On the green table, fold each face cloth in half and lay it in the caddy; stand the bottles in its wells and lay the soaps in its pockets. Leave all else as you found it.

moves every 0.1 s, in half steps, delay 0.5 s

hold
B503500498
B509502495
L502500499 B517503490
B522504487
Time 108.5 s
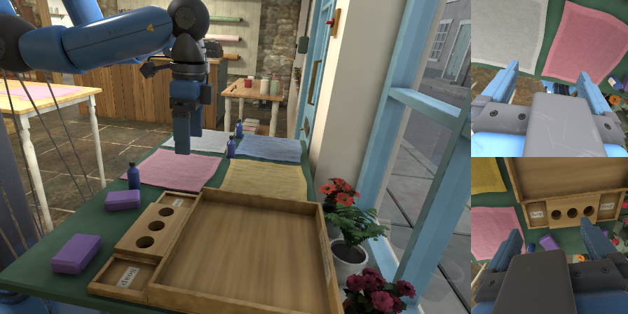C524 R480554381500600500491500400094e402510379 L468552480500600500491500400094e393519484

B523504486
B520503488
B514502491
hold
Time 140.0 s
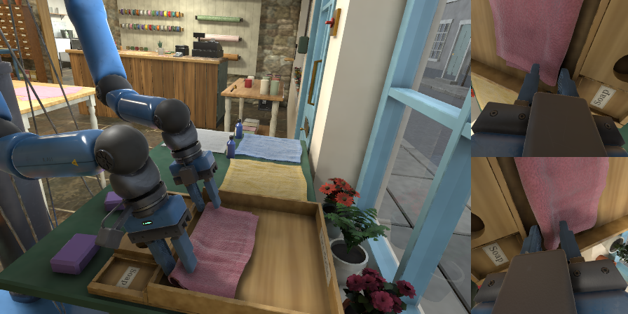C524 R484597338537593494592462485032e388555369 L491596387537593494408537515032e414543448

R492458511503500505500 L494458510501500506500
R493460512501500506500 L494458512501500506500
R493462514501500506500 L493460512500500504500
R493464514 L493466514500500504500
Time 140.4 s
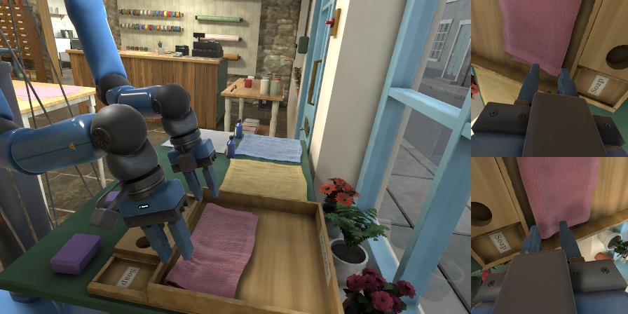C524 R482588338534594494593465485032e389554368 L490588387534594494407534515032e415543448

R496474511500500504500 L494478512502500504500
R496486506 L496486506
L499492503
R500498500
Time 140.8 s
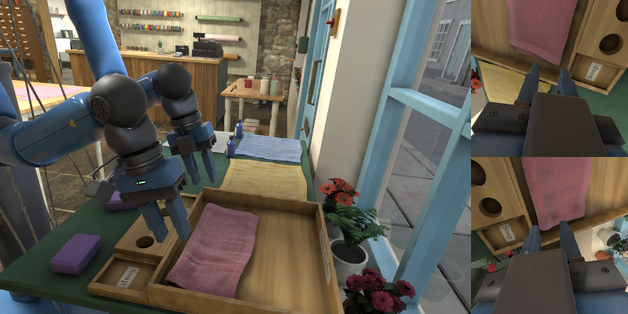C524 R480578340530595495594470485032e393553367 L488578389529595495406530515032e416542447

hold
hold
B500501500
B500509500
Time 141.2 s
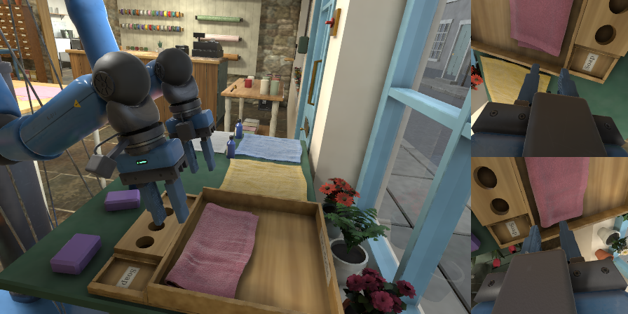C524 R479574342527596495595472485032e395552367 L487574391528596495405528516032e417542447

B500523500
R500498504500500500500 B500538500
L502498513498500501500 B501548500
B501552500
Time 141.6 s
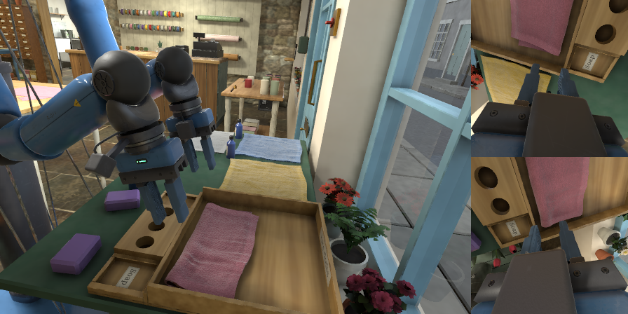C524 R479574342527596495595472485032e395552367 L487573391528596495405528516032e417542447

L501500506 B501549500
B500540500
B500526499
hold
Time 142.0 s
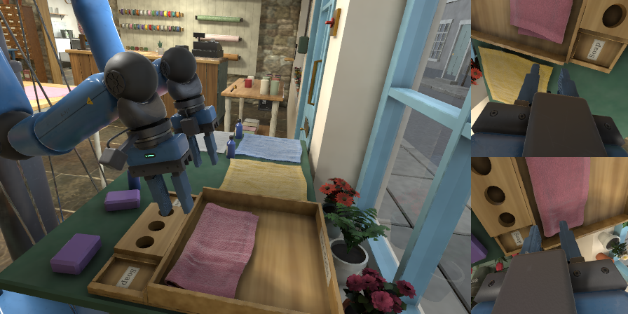C524 R481574352527596496595472484032e396552376 L489573401528596496405528516032e418542456

hold
hold
hold
hold
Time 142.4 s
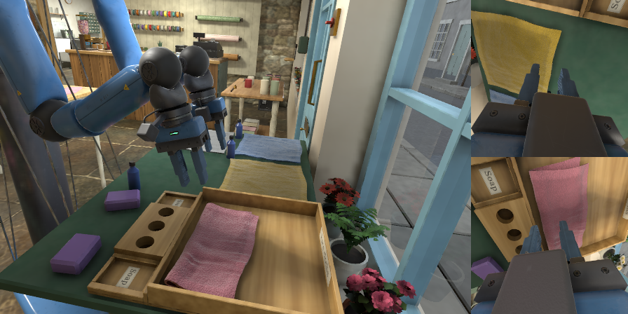C524 R485573375527596495595472485032e400552397 L492573424527596495405528515032e422542477

hold
hold
hold
hold
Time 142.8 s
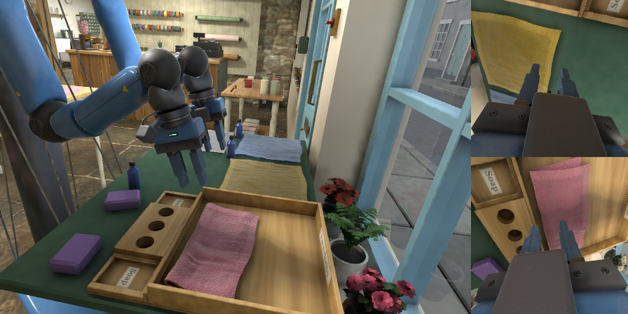C524 R484574373527596496595472484032e400552399 L492573422527596496405528516032e422542479

R499500498
hold
R498498510 L498500510
R496500520 L496500520
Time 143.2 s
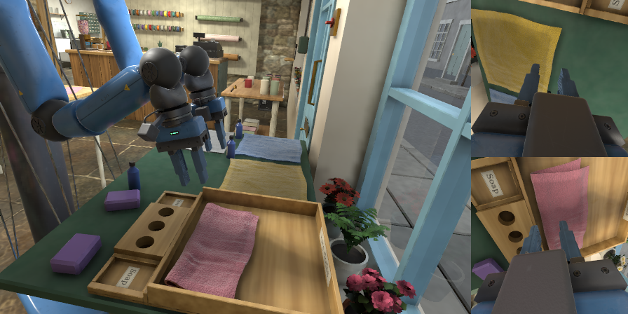C524 R484573375527596495595472484032e400552399 L492573424527596495405528516032e422542479

R494500534 L492500535
R490500549500500500503 L490498549500500500503
R484502565501500502500 L487502566
R484502578501500502504 L486502578501500502504
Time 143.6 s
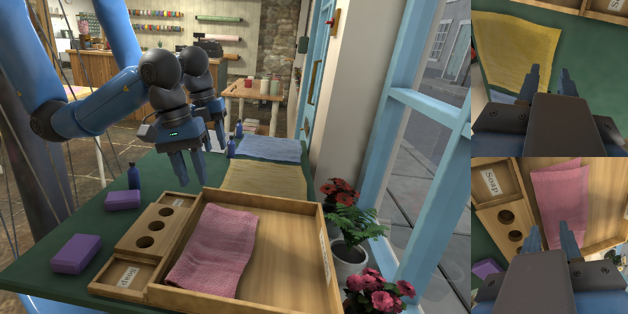C524 R484574374527596496595472484032e400552399 L492573423527596495405528516032e422542479

R486504586 L483504586
R485504589 L484506587
R484506587501498502500 L486508586
R486506586501498502503 L486506586501498502503
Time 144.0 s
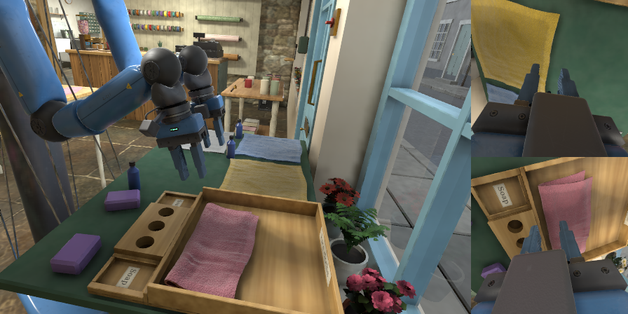C524 R482574383527596496595472484032e398553402 L490573432528596495405528516032e419545484

R486508586 L486508588
R486510588 L488510587501500502500
R488510587501500502500 L487510586
R487510586501500502503 L487510586
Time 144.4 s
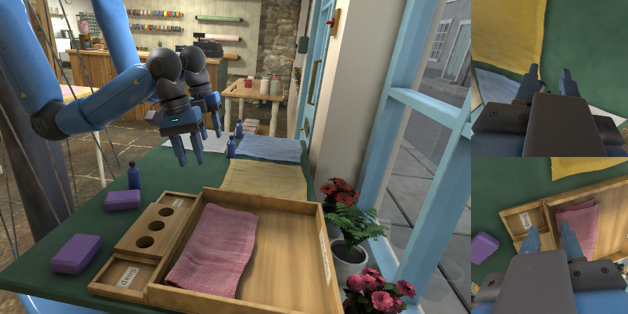C524 R478575404526596496595473485036e392555409 L486575453527596495405527516036e411552497

R488510587 L488512587
R490510587501500502500 L490512587501500502504
R490510587 L490512587
R490512587 L490512587501498502505
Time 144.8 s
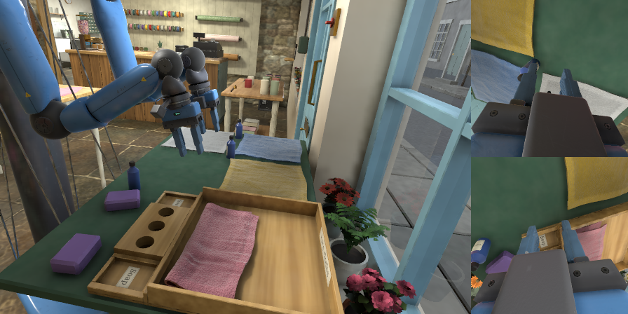C524 R475577421526597496595474485039e390556412 L483577470526597495405526516039e406555505

R492512586502498504500 L489512585502498504500
R492512586503498507503 L490512587503500507500
R492514586503500512500 L490516587503500512500
R490518587504500514500 L490518587504498514500
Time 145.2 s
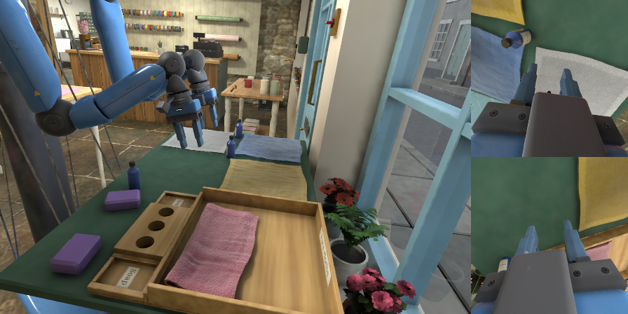C524 R473579440525597495596475485042e390555417 L480579489525597495405525516039e398557512

R490520587504498514500 L492520586504498514500
R490522587503498516500 L491522584502500514500
R491522584503500516500 L491522584503500516500
R493522579504500514500 L492522581504500514500
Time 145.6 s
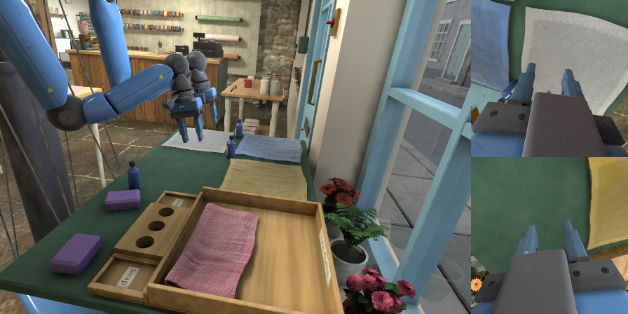C524 R470582459521598496597479485042e393554423 L478582508521598496404521516044e393558515

R494518567503500512500 L492520568503500512500
R495514555502500510500 L494516554502498510500
R496510537 L497508537503498507500
R497506521502500504500 L497504521
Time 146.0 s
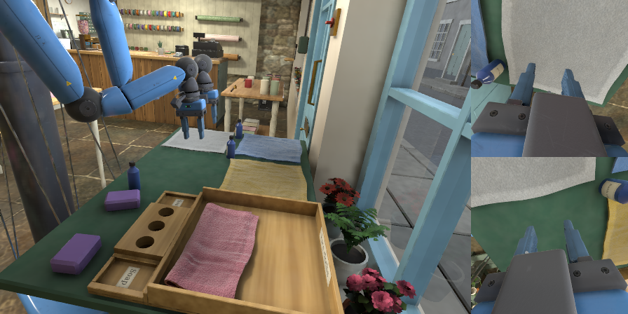C524 R468587480508600498599492485045e402548434 L475587529508600498402509515044e396557518

L498502510
hold
hold
R500500500
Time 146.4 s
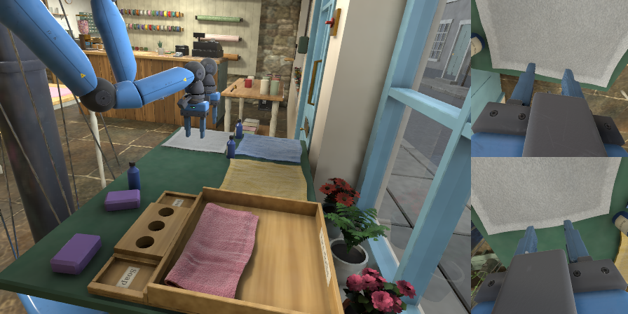C524 R466591493501600500599499485045e406544441 L474591541501600499401501515044e400557521

hold
R500504500 L499504498
R500510500 L499510498
R497518499 L497518499
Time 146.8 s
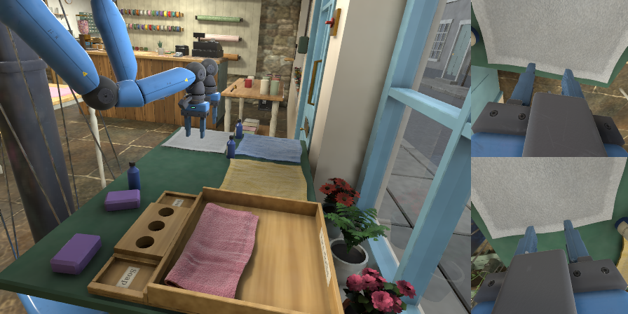C524 R466591494500600500599500485045e407543442 L474591543500600500401501515044e400557521

R496524497 L497524499
R496528497500498500500 L496528497
R496528497 L496528497501500502500
R497528499 L496528500
R497526499 L497526499
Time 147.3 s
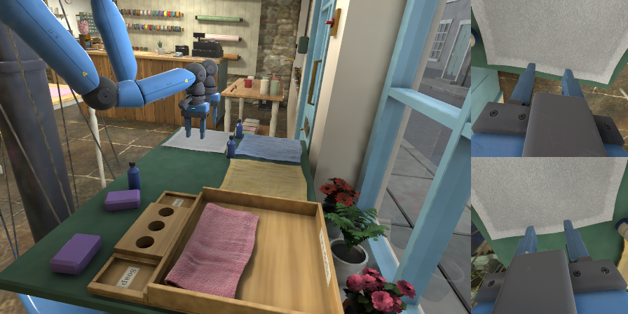C524 R466592494500600500599500485045e407544442 L474592543501600500401501515044e400557521

R499520498 L497520499
R499512498 L497512499
R500506500499500498497
R500504500499500498508
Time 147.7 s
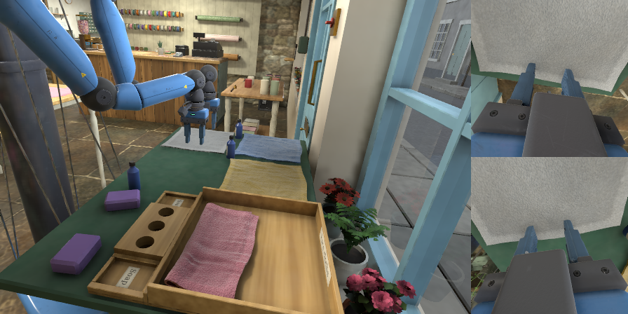C524 R466598493500600500599500486045e406544441 L473598542500600500401500515044e398557520

hold
hold
hold
hold
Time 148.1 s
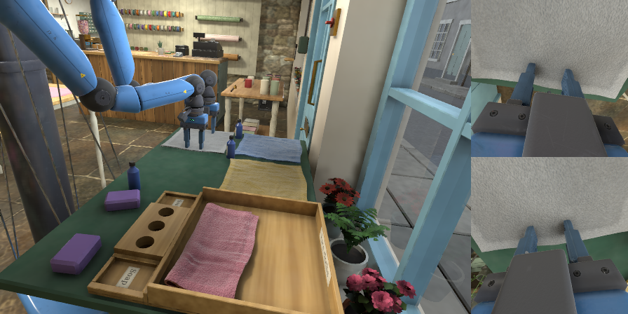C524 R465603493500600500599500486045e405545441 L473602542500600500401500515044e397557520

hold
R499504498500500500490
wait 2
R500504500500500500504 L498504501498500501493
R500504500500500500504
R500504500500500500504
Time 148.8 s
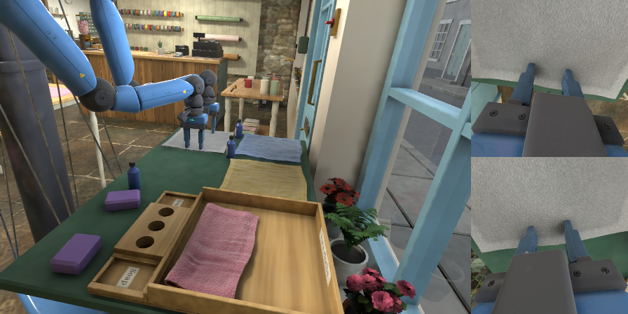C524 R465603493501600500599499486044e405545441 L473602542500600501401500515044e397557520

L500504500501500502493
R499504498498500501504
L499504498500500500493
hold
L498504501498502501493
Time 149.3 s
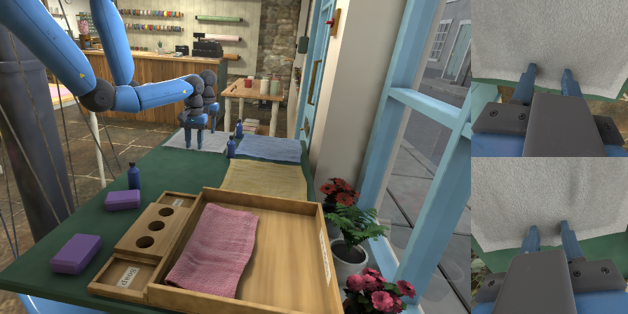C524 R465603493501600500599499486036e405545441 L473602542500600500401500515038e397557520

R500504500500500500504
L500504500501500502493
hold
L498504501500500500495
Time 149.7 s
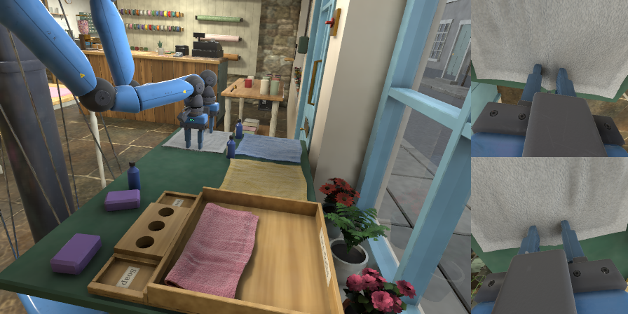C524 R465603493500600500599499486035e405545441 L473603542500600500401500515026e397557520

hold
L500504500500500500497
hold
R502504499500500500504
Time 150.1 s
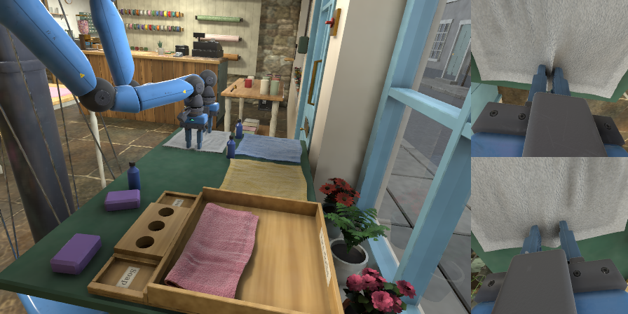C524 R465603493500600500599500486032e405545441 L473602542500600500401500515013e397557520

L500504500
R499504498500500500504 L500504500498500501497
L500504500498500501504
R499504498498500501504
